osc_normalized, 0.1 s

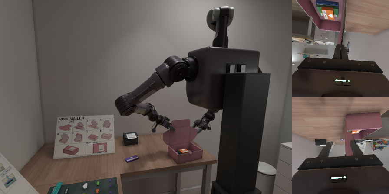R 455 -165 135, -7 81 -58, -100 -8 0, 64. L 408 42 198, 6 -82 -57, 100 7 0, 2. Base. Camera -560 563 602, 94 -29 -15, -29 -96 2

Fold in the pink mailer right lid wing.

[-0.071, 0.061, 0.000, 0.000, 0.000, 0.000, -0.17, -0.003, -0.005, 0.001, 0.000, 0.000, 0.000, 1.00, 0.000, 0.000, 0.000]
